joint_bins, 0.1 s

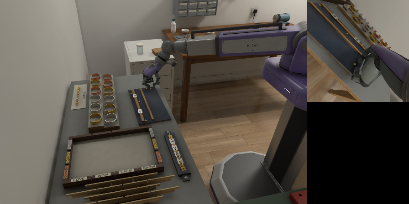R joints 30 79 120 32 -55 -58, 665 -250 16, 0 0 -100, 96 27 0, 3, tips 18 32 104, 18 64 105, 7 36 87, -8 31 78, -18 32 70. Torso joints 683. Base. Camera 808 822 652, -12 -82 -56, -99 15 -1

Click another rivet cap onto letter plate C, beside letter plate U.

127 127 128 128 130 129 8 128 128 128 128 128 128 128 128 128 128 128 128 128 128 128 128 128 128 128
